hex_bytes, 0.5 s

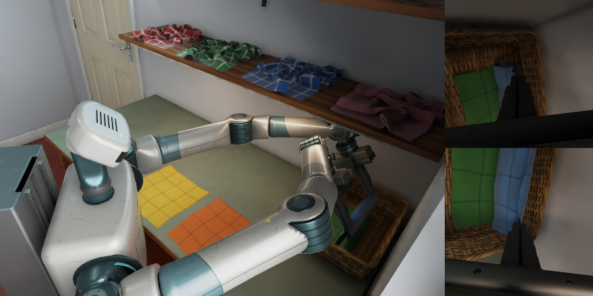R 417 723 636, 47 78 -42, 57 -63 -52, 2. L 550 723 782, 54 76 -36, 57 -64 -52, 2. Base. Camera 1647, 2 58 81, 100 -4 0

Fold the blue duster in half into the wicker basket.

7FD98D93A74F805803FFF7E298594072282B7E1FFF800800800
